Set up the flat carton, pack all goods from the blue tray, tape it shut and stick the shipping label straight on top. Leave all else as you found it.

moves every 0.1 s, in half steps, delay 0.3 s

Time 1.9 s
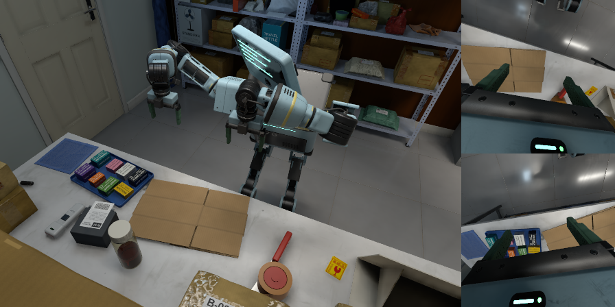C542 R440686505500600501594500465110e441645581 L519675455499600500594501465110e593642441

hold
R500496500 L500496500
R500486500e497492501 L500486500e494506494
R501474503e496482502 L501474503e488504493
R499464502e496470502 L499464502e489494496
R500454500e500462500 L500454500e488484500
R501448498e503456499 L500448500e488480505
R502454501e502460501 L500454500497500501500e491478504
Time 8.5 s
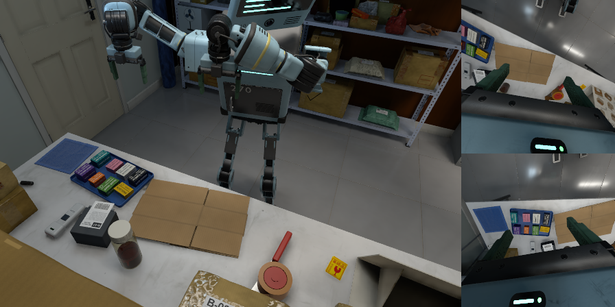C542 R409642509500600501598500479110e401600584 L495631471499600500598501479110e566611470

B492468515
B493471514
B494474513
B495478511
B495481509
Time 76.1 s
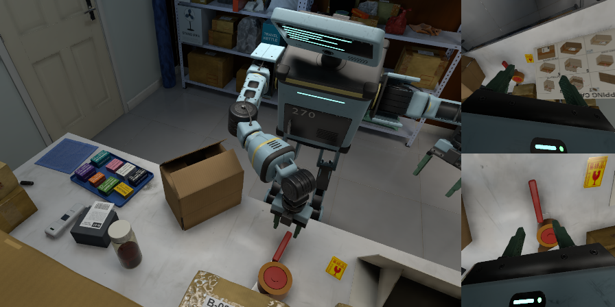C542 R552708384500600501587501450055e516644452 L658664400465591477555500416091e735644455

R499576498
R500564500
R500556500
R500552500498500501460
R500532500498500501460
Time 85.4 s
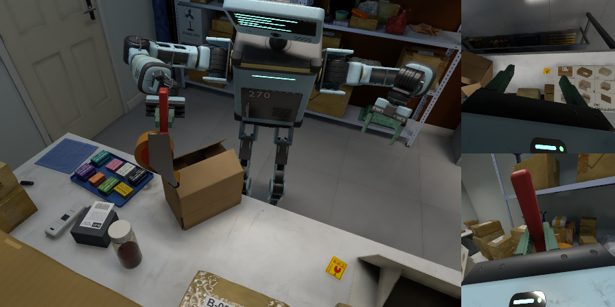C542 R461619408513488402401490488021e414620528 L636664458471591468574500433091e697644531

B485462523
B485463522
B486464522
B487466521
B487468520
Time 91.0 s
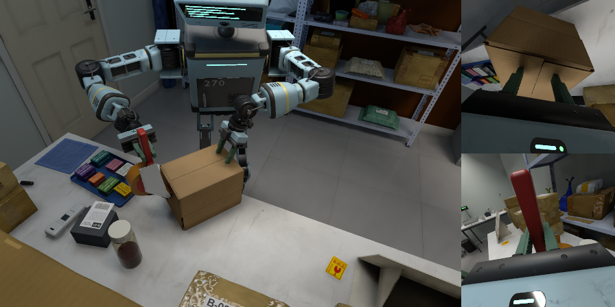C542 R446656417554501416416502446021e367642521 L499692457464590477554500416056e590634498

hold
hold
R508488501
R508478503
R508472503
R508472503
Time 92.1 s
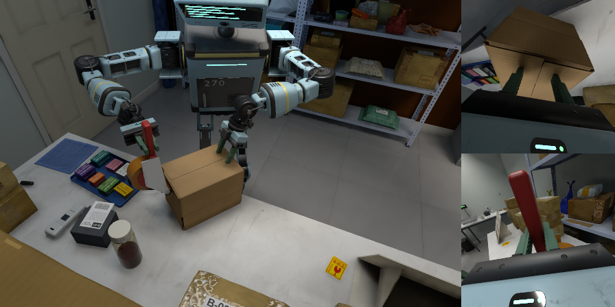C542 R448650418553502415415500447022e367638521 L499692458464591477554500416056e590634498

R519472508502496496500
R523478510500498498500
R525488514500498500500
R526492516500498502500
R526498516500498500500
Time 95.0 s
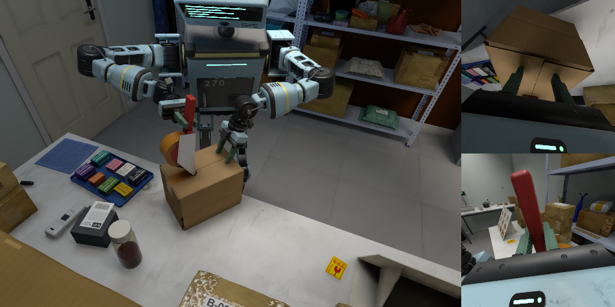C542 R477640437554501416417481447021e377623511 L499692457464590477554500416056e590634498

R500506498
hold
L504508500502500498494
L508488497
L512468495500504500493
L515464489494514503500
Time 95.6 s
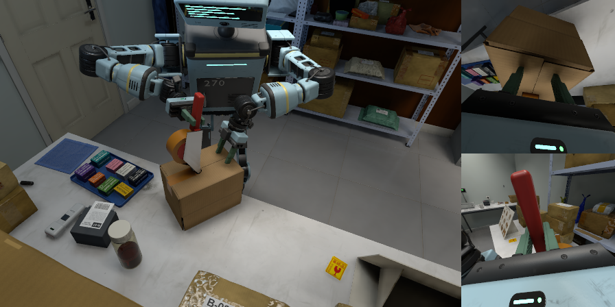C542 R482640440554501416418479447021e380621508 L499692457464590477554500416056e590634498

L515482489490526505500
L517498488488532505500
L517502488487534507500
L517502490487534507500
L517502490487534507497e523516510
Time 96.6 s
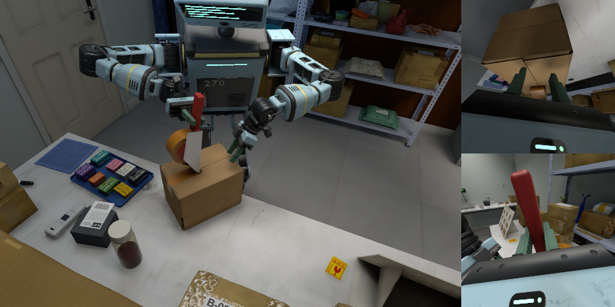C542 R482640440554501416418479447021e380621508 L507687453448584482512487402046e601638503

L517502492489536507497
L517502490487534507500
L517502490486534505497
L517502492486534505500
L515502493487534507500e498514500
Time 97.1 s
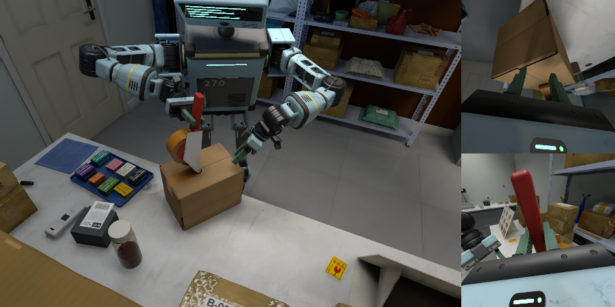C542 R482640440554501416418479447021e380621508 L511688451438578491482475405043e605646505

L517504492487534507500
L517502492487536507500
L519502492487536507497
L517502492488534505500
L513504493488530505500
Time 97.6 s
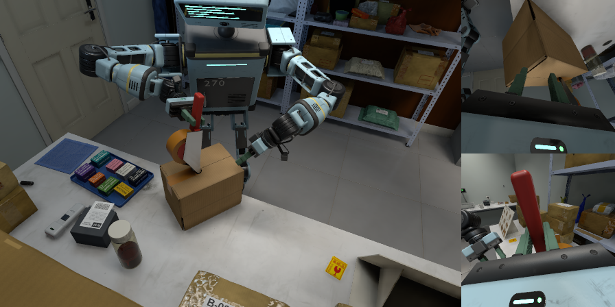C542 R482640440554501416418479447021e380621508 L516688448432573504453461421043e604652505

L508510495490528505500
L496520498492518503500
L482528502496510502500
L474536506e487512495
L472536507500500500500
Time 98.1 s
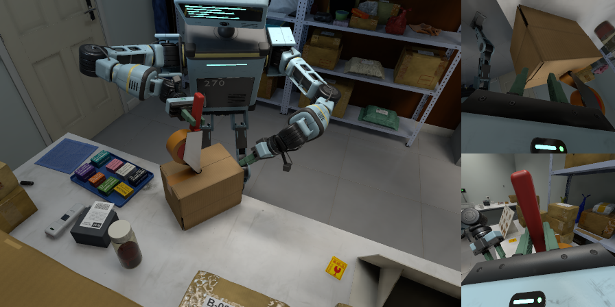C542 R482640440554501416418479447021e380621508 L520689447431571514437452439040e601655504

L482522504
hold
hold
hold
R519506508500500500500
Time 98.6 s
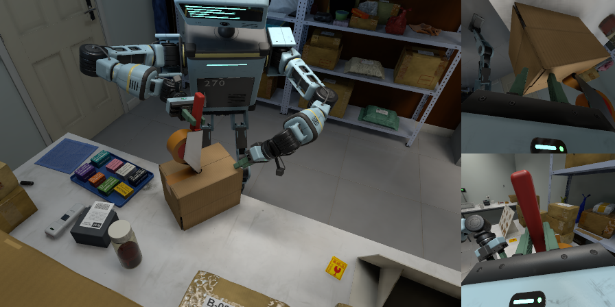C542 R482640440554501416418479447021e380621508 L515695448430570514437449441040e598657503

R540506522498500502500
R553508529498500502500
R553508529498500502500e543482468
R551508529500500502500
R551508529500500502500
R551508529500498502500
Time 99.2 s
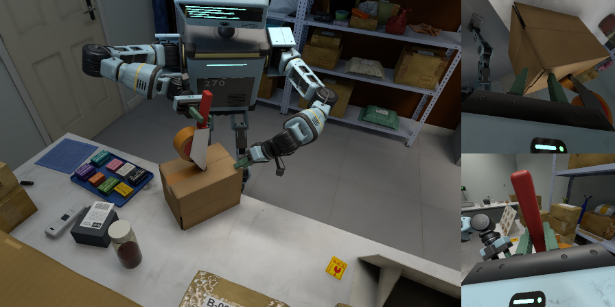C542 R489640444554501416418476447021e386620504 L515695448430570514437449441040e598658503

R551508529500498500500
R551508529500500500500
R551508529498500502500
R551508527 L496518500
R547508526500498500500
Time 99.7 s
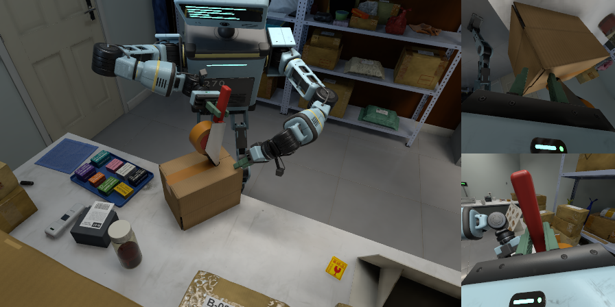C542 R502641453554501416420471448021e399615497 L515695448430570514437449441040e598658503

R542508524500500502500e555494483
R536508521500500502500e551494487
R536506519500500500500e549492489
R534508517498500502500
R530508515496500504500
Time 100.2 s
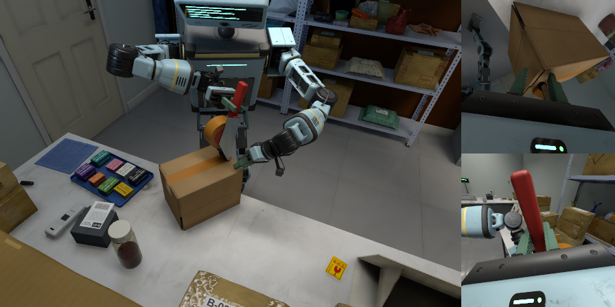C542 R516641462554501416421466449021e417612491 L514695448430570514437449441040e598658503

R528510515497500506500
R527510513497500506500
R527508514493500509500
R525504514491498511500
R525506514491498513500
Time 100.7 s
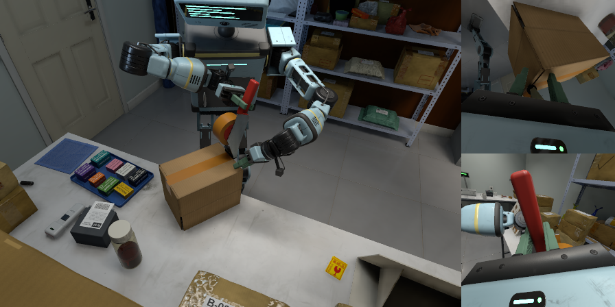C542 R523642467554501416423461450021e426610489 L514695448430570514437449442040e598658503

R523508514491500513500
R525510514491500515500
R525512514491500515500
R523512514491500513500
R523512514491500513500
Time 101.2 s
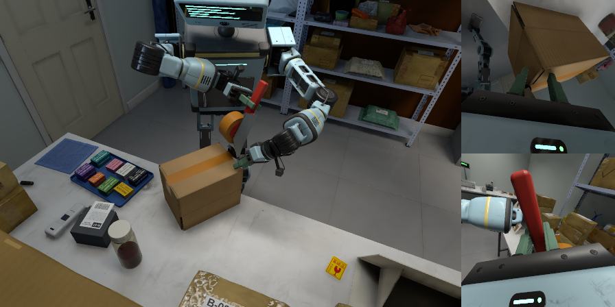C542 R530645471555501416428450452021e437609489 L514695448430570514437449442040e598658503

R523512514491500513500
R523512514491500515500
R523514514491500515500
R521518512491500513500
R517524508491500513500
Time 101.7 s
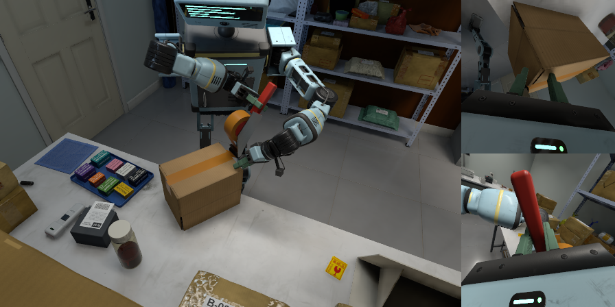C542 R537648475554501416434439456021e448609490 L514695448430570514437449442040e598658503

R515524509491500513500
R515524509491500515500
R509524505491500513500
R500524500493500511500
R489522491495500511500
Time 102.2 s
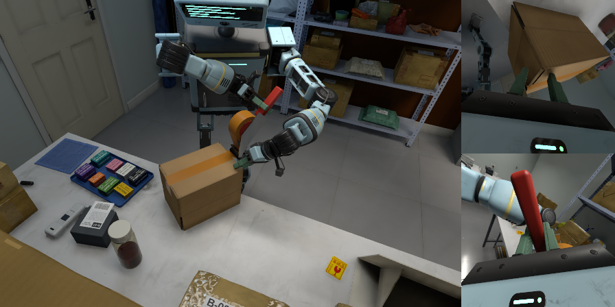C542 R542653479554501416442428461021e458609492 L514695448430570514437449442040e598658503

R485518487495500509500
R485512489
hold
hold
hold
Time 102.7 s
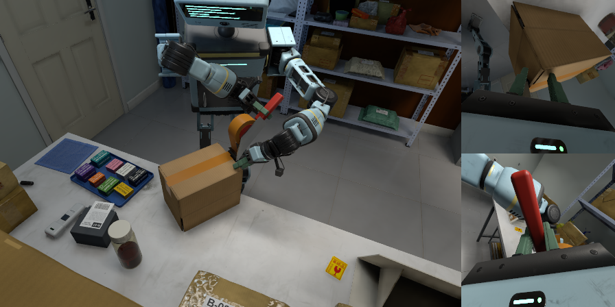C542 R542659479554501416447423465021e461611492 L514695448430570514437449442041e598658503

R493510491
R491518487
R491528487e508508499
R493532493e512512499
R495534494497502506500e518518500
R496532496e514518499
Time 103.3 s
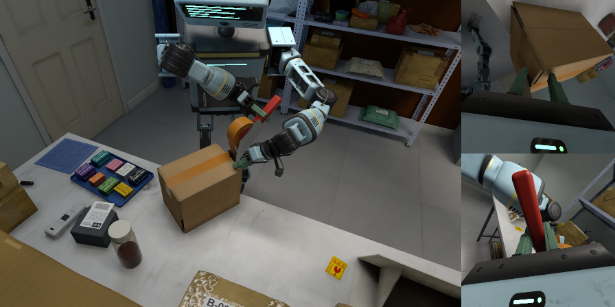C542 R541662478555501416447423464022e460612491 L514695448430570514437448442041e598658503

R495518494e510508501
Re504500502
hold
R498500496
R500500498
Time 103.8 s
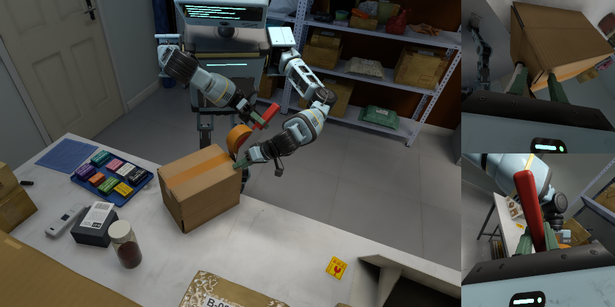C542 R541669478555501416447423464022e463617490 L514695448429570514437448442041e598658503

R515498507498500504500
R530494517498500502500
R540490524500500498500e529520505
R536486523502500496500e514532497
R515468509505500493500
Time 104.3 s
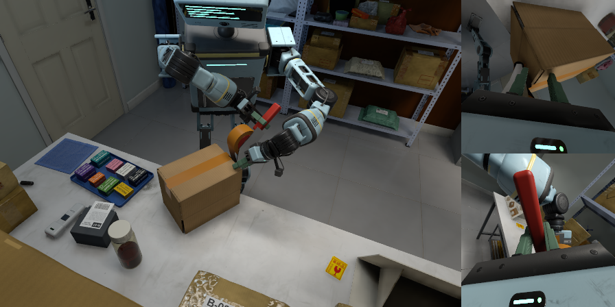C542 R543669479554502416448422465022e464617491 L514695448430570514437448442041e598658503

R493446495507500489500
R483438488507500487500
R483434488507500487500
R483434486507500487500
R483432486507500487500
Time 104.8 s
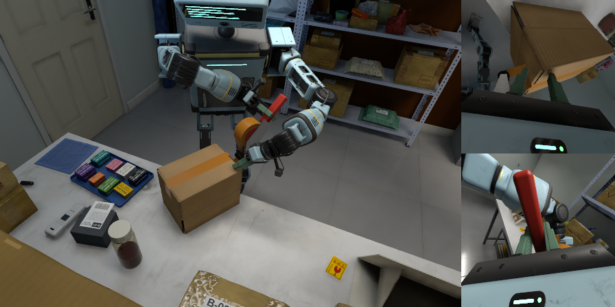C542 R547661482554502416442428461022e465620490 L514695448430570514437448442041e598658503

R481434486507500487500
R481434486507500487500
R480434484509500487500
R483438486507500489500
R489460491503500494500
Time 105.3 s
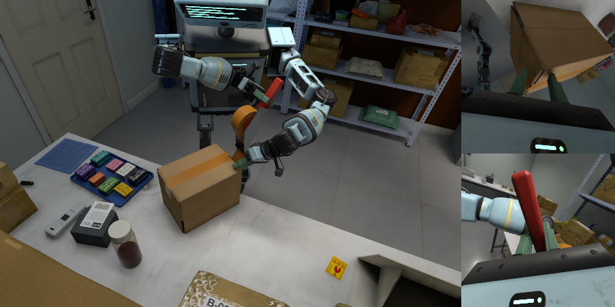C542 R542643478554501416433440456021e452612489 L514695448430570514437448442041e598658503

hold
hold
hold
hold
hold
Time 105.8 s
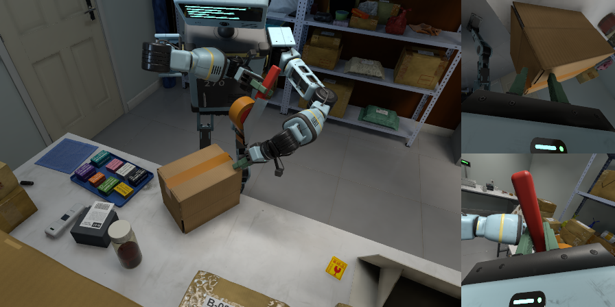C542 R539633476554502416429447453021e443609489 L514695448430570514437448442041e598658503

R500500496
hold
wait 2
R496480496490488501500 L516498499
R491460495480474502500 L534480495503498494500
R481442494470464505500 L547466488503492492500
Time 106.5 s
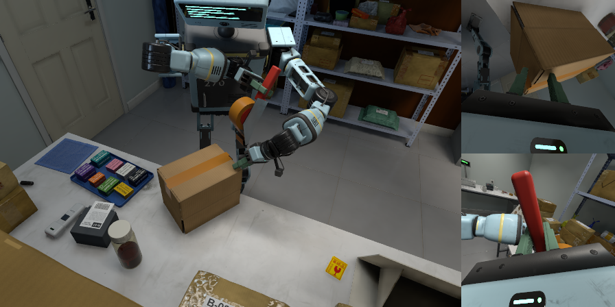C542 R539633476554502416429447453021e443609489 L514695448430570514437448442041e598658503

R476434500463460508500 L551464483505484487500
R469438507457462512500e392484526 L554486479506470477500
R465444511454464518500e399484536 L556512477507460469500
R463458514452470525500e405490537 L562534476507450465500
R459474514450474527500e413500536 L566548478504444461500
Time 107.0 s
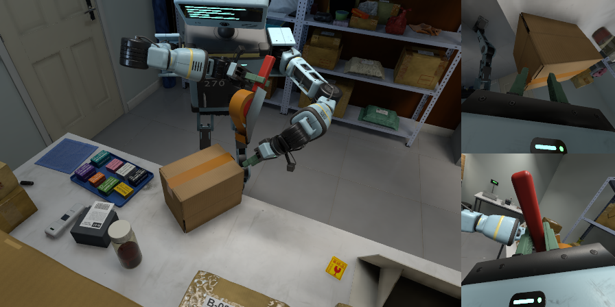C542 R535621475575486435444434450021e425606491 L524689445434574510439455435040e602653504

R457488512451476531500e419504538 L572554479496442460500
R455504508453480535500e425510537 L573560483491442465500
R450518505453482539500e431512539 L562572492486442475500
R446532499456486540500e435516538 L541582506483446490500
R441542491458488542500e441518538 L504590524483456510500
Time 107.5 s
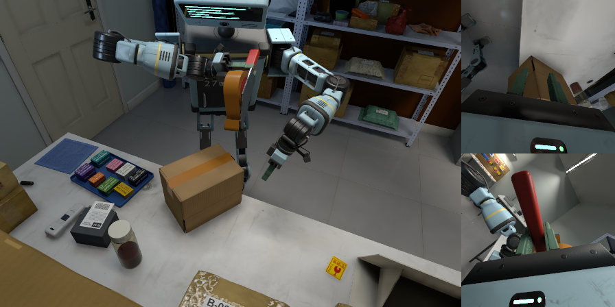C542 R525613478592484465474407473021e401605500 L542699439463592486466473410040e609646507

R436550486458490546500 L470592541487464527500
R432556478462494548500 L439586554492476543500
R425560475464496550500 L419576562497484553500e515576535
R419566469467498551500 L410566567504488560500e507578535
R412566466471500551500e468500539 L404558569508492564500
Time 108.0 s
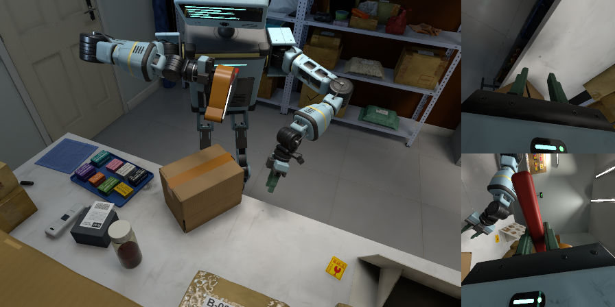C542 R509624476597511479514401510021e384610510 L544722444469587462507462408040e617653514

R408566464475502551500e471500537 L408548567508492568500
R406564463479504552500e475510529 L413540562509492570500
R404560463481506550500e476522522 L425532555508492568500
R404556465484508548500 L436526546504490564500e467534495
R401550469488510547500e482518520 L444530547500492564500e456552502
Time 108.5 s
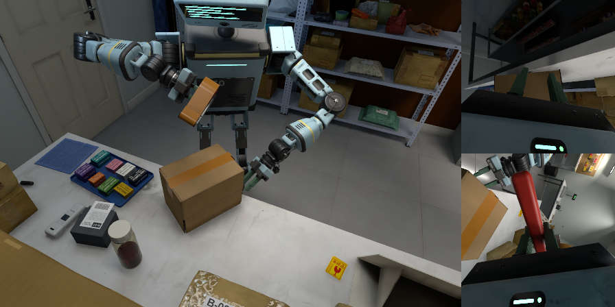C542 R486642468583548473555424534021e374614520 L520738462430559460534479408040e618675524

R395546472488510547500e482520520 L447536557494496569500e441578516
R389540474490510547500e482522520 L455534558486498568500
R385534479494512547500 L465528552476496565500
R390528484496512543500 L477516538469490557500
R399522489496512539500 L488510525468484549500
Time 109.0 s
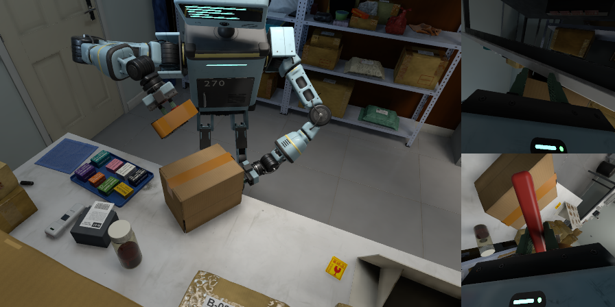C542 R459657459552576461584460536021e368619525 L504747476410509457544504410040e608690526

R411516492497510534500 L497504512470482539500
R431510494498508526500 L501502508475484529500
R455506496498504516500 L504500504484488520500
R482500498497502508500e496510502 L504500502493494509500
L502500500
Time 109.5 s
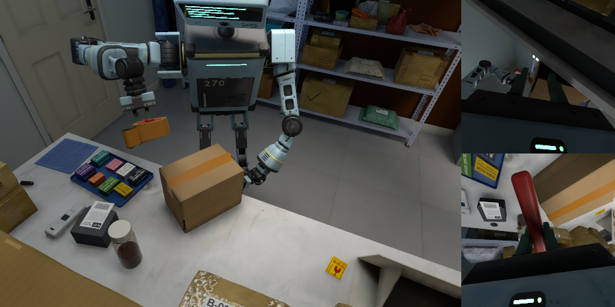C542 R430664456515589457596496527021e364623531 L499751484424455453552501415040e577713538

hold
R502498500498500496500
hold
hold
R502496502
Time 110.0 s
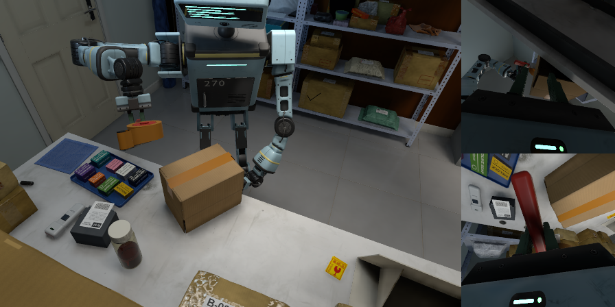C542 R427664455511589456597500526021e364624531 L500751484427451452554500416040e573714539

L500500500500500500497
L485492489498496502500
L464480477498494502497
L453472470498494502500
L459470470498494500496
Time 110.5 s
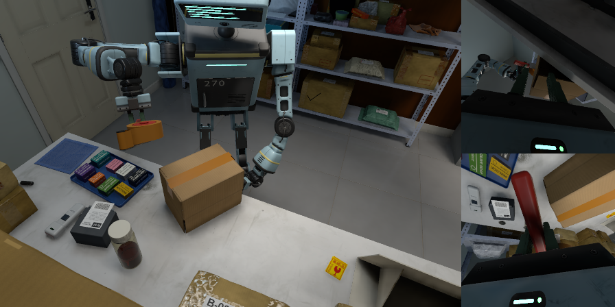C542 R427664456512589456597500526021e364624531 L500751484427451452555500416037e573714539

L464468475
L470466479500500500497
L474468480
L476472482e502488482
L485482489e501492486
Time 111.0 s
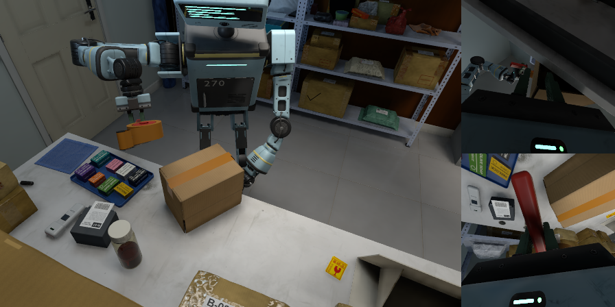C542 R427664456512589456597500526021e364624531 L489743477430449450558500419027e568713536

Le501496494
hold
L500498500
hold
L500500500
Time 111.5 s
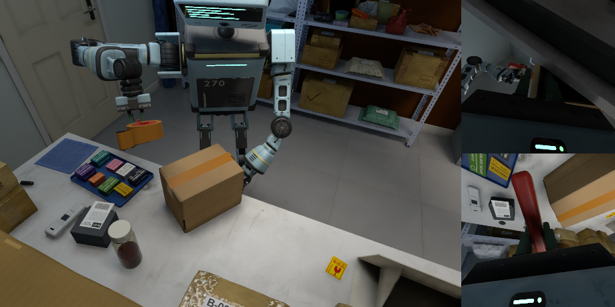C542 R427664456512589456597500526021e364624531 L485738474430449450558500419028e568711532

L500502500500500500491
L500500502
L500500502500500500491
hold
L500500500500500500495
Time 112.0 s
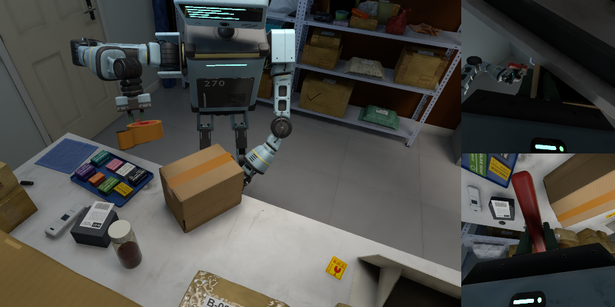C542 R427664456512589456597500526021e364624531 L485738474430449450558500419019e568711532

hold
L500498500500500500497
hold
hold
L500500500
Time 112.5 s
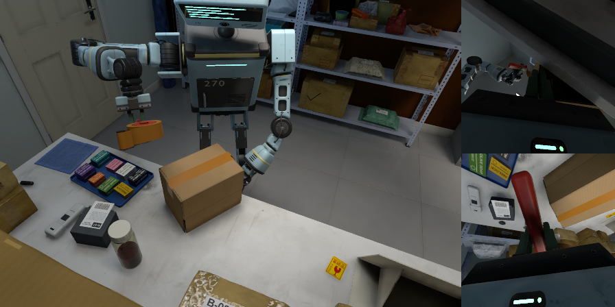C542 R427664456512589456597500526021e364624531 L485738474430449450558500419003e568711532

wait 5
L500498502
hold
hold
L507468513
L512436525498498498500
L519422528492500497500
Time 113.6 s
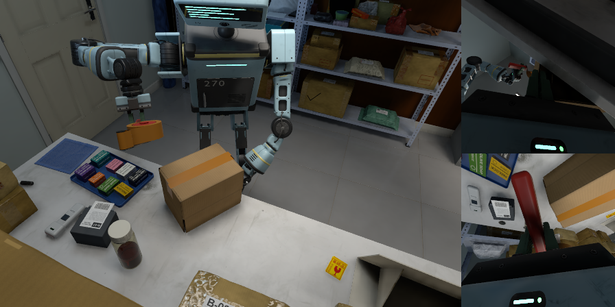C542 R427664456512589456597500526021e364624531 L485738474430450450558500419002e569711533

R502496500496500498500 L526428520477500486500e575468487
L537438505462500475500
R500498500498500498500 L547448486449502467500
L550458473442502461500
L553454463438502458500
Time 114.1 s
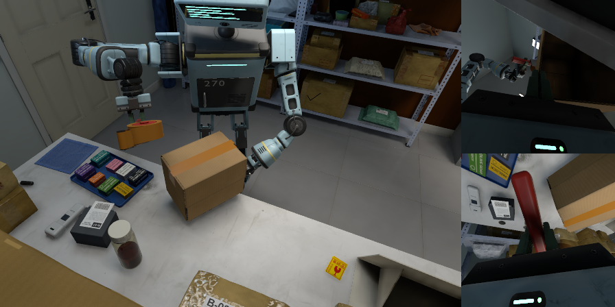C542 R427664456512589456597500526021e364624531 L489724479427451452558492419002e586707532

L553450461438502458500
L550466455438504460500e538422458
L545494450438504462500e516434458
L541518442438504462500e494452460
L534534439440504459500e479466464
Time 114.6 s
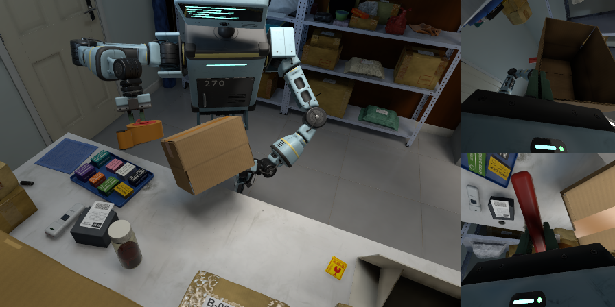C542 R427664455512589456597499526021e364624531 L503710470408465480540429442002e605685520

L526534437440506461500e469470465
L520528438440506461500e467472465
L514516440438504464500e475466468
L511498445436504464500
L505476451437506466500
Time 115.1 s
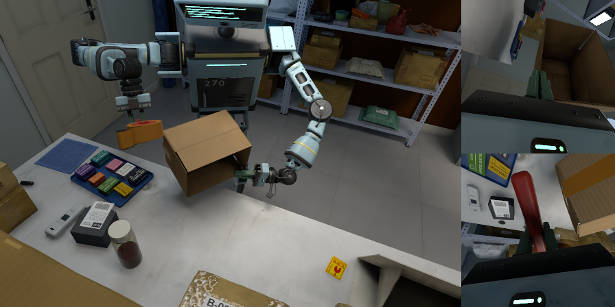C542 R427664455512589456597499526021e364624531 L512716456400492496508401487002e602676512

L500450456437506466500
L492432459439506466500
L484422459437504468500
L474426460437504470500
L468436463437504470500
